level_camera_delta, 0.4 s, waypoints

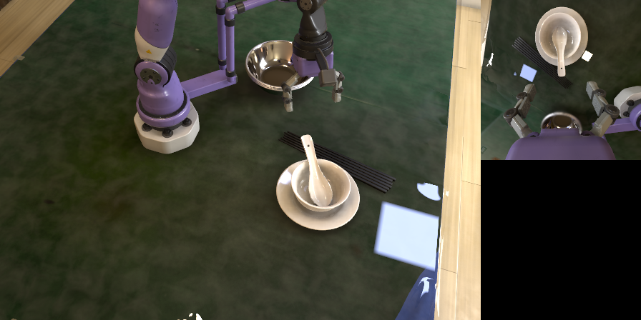R 144 603 571, 12 97 -20, -98 7 -21, 81. Camera 797, 1 81 59, 100 -1 0

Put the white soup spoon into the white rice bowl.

done
